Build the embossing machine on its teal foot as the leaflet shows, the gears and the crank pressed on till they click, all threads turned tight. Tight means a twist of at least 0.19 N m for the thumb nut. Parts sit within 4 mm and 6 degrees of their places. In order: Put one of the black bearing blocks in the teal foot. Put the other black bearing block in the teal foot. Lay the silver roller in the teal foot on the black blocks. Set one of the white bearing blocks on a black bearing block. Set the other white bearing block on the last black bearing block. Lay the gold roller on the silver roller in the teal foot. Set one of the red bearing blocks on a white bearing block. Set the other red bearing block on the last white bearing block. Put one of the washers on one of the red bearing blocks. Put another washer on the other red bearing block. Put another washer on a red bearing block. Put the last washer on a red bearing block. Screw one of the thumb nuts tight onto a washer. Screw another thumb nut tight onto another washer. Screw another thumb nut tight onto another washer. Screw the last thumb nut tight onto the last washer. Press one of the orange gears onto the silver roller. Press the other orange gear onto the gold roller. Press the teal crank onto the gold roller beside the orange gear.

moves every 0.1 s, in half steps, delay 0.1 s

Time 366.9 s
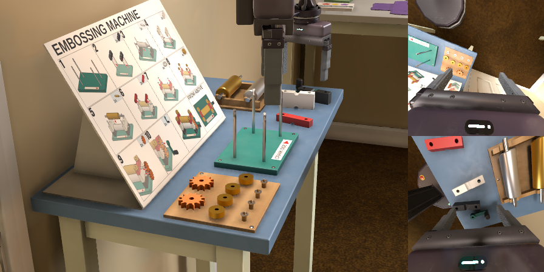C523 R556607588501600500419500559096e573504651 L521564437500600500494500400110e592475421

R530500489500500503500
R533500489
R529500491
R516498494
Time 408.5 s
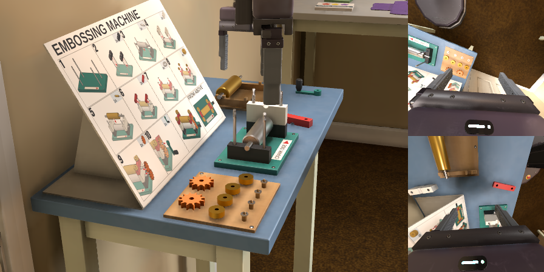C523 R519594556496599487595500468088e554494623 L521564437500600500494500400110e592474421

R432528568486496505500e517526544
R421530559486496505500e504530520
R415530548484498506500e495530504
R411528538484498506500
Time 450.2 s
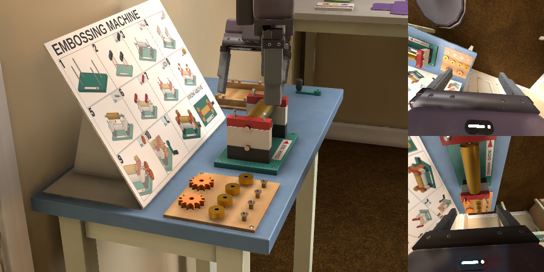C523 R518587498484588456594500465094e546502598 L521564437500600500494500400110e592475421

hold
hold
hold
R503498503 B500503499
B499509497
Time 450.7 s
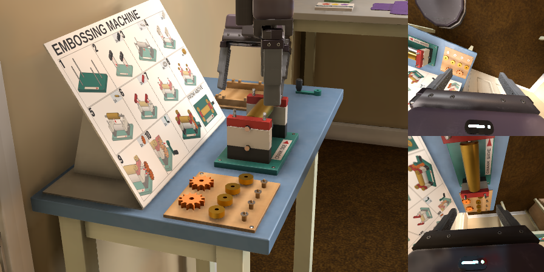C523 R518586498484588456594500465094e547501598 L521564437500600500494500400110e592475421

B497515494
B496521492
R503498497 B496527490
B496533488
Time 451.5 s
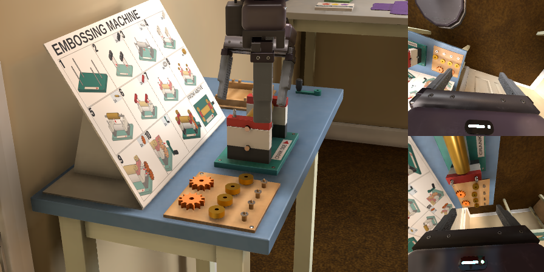C523 R517586482482588457592500460094e552501580 L517564421500600500489500401110e587475401

B493552481
B493554480
B493556480
B492557479
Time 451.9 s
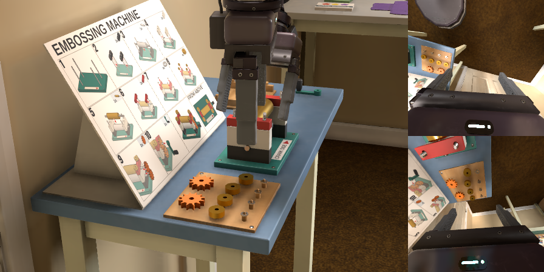C523 R516586466479588458589500455094e556501562 L512564405500600500483500401110e581475381

B492558479
B492558479
B492556480
B493554480
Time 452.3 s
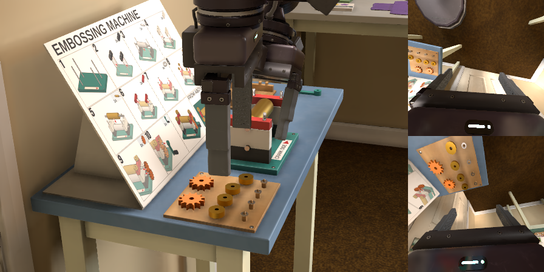C523 R514586448476588460586500449094e560501541 L505564387500600500476500403110e572475359

B493552481
B493549482
B494545483
B495541485
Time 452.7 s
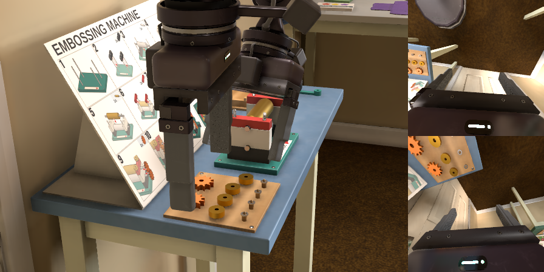C523 R510586432474589461583500444094e562501522 L498564372500600500471500404110e564474340

B495537487
B495532488
B496526490
B497520493
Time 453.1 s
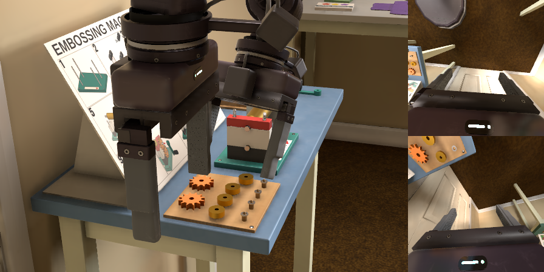C523 R507586420473589462580500440094e563501509 L492564361500600500467500406110e556474326

B498515495
B499509496
hold
hold
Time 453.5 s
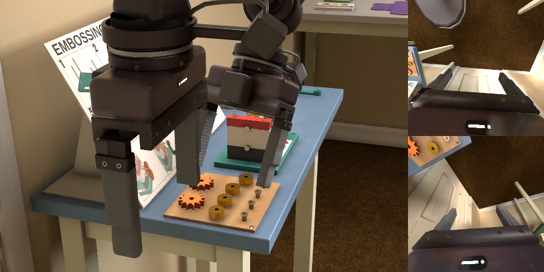C523 R506586416472589463579500439094e563501503 L490564356500600500465500406110e553474320

hold
hold
hold
R508506515506488500460
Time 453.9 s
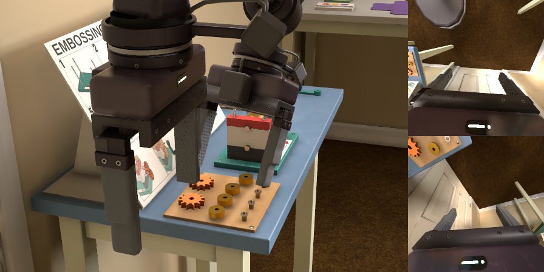C523 R506586416472588463579500439094e563501503 L490564357500600500465500406110e553474321

R516514536510474502460
R523522560514458501460
R529532576520444501500
R531536587524436503460e511474509
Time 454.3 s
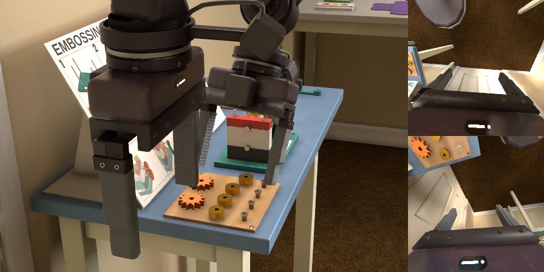C523 R508589423478591465589504455085e564499506 L490564356500600500465500406110e553475320

R532538591525432502460e510470502
R534538593525430502466e507472496
R532540594527430503500e505476493
R532538597527428503500e503490500
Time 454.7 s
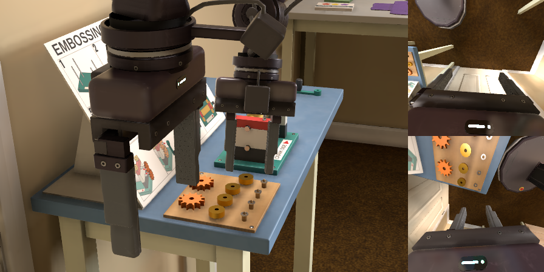C523 R515598443493596475599509506038e567493508 L490564357500600500465500406110e553475320

R531538596525430502500e501510510
R527534588523438501500e501518513
R522530577521446503500e502524517
R518520554515458502500e502524517
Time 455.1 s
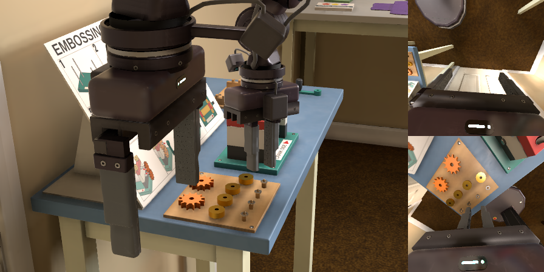C523 R521606463500600491583505556022e568493510 L490564357500600500465500406110e553475320

R513512533510474502500e500512506
R507506517506488500500e497504497
hold
hold
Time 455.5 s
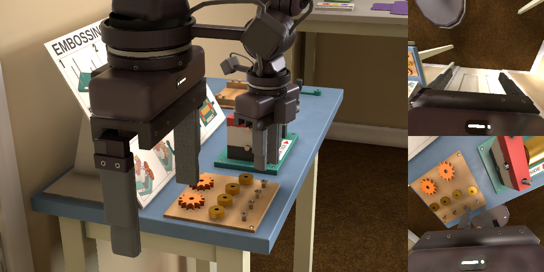C523 R523610472500600500568500573022e569496513 L490564357500600500465500406110e553475320

hold
R500518506e495524504
R498536510e492544507
R499540508e493540504
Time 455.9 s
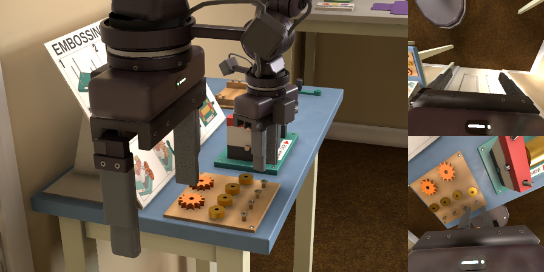C523 R523611472500600500568500573022e569498514 L490564356500600500465500406110e553475320

R501532504
R503518500
hold
hold
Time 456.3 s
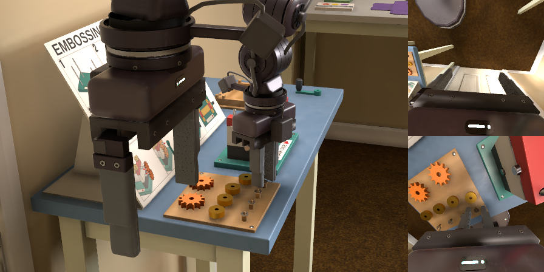C523 R523618473500600500568500573022e568504514 L490564357500600500465500406110e553475320

R503500503500500500485
R503500503
hold
hold
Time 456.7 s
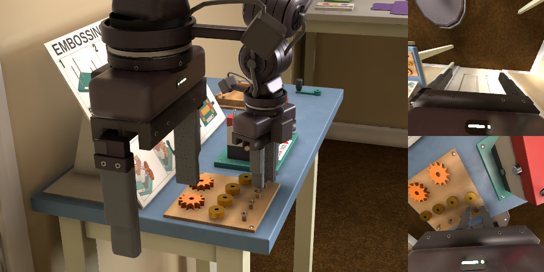C523 R523618473500600500568500573022e567504514 L490564357500600500465500406110e553475320

hold
hold
hold
hold
R503498500500500503497
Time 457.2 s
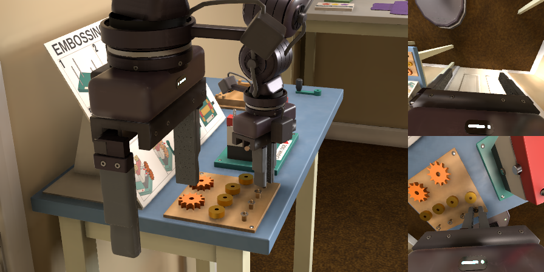C523 R523618473500600500568500573010e567504514 L490564357500600500465500406110e553475320

R503498500500500503497
R503498500500500500497
R501498502500500500497
R501500502500500500497
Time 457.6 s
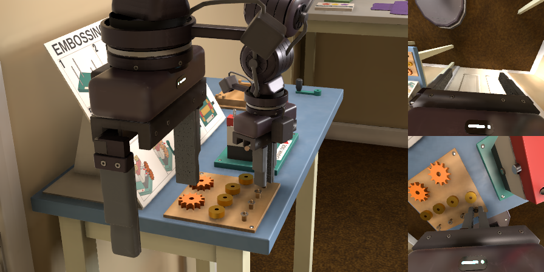C523 R523618473500600500568500573010e568504514 L490564357500600500465500406110e553475320

R503498500
R503484500
R501466502500500500497
R504442505500500500497
R505422509500500500497
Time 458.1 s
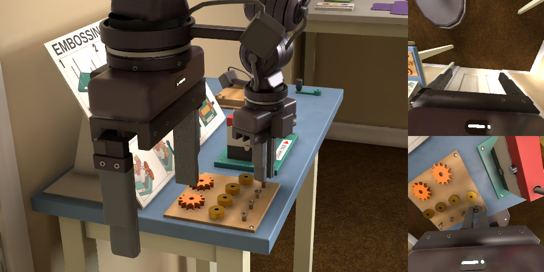C523 R523615473500600500568500573010e568502515 L490564357500600500465500406110e553475320

R510412523500498500497
R513412542500500500497
R520430565500500500497e549456537
R526454584499500498497e554468543
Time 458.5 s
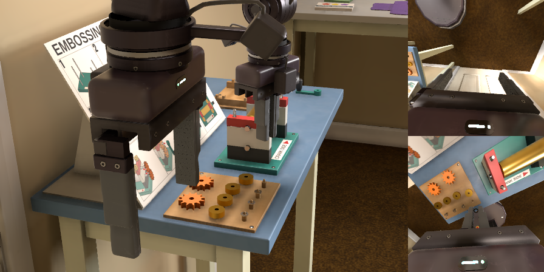C523 R524597478499600500568500573010e576491520 L490564356500600500465500406110e553475320

R528478595499500498497e555496553
R528494601500500500497e554516556
R529502602500500500497e555526553
R529502600500500500497e554528546
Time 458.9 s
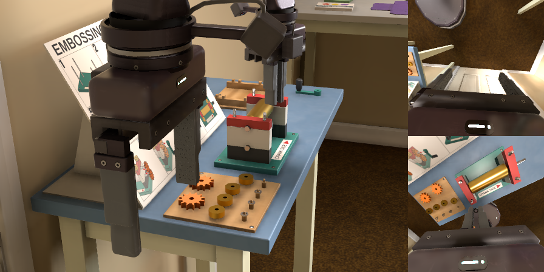C523 R529590499500600500568501573010e589489532 L490564357500600500465500406110e553474320

R528502590502500499497
R525502580502500499497
R516500558501500502497
R512502538501500502497
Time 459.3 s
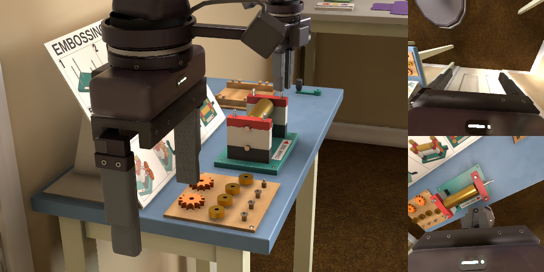C523 R535591519500600500568500573010e600493541 L490564357500600500465500406110e553475320

R507500517500500500497
R504498505500500500497
R502498499500500500497
R502500499500500500497
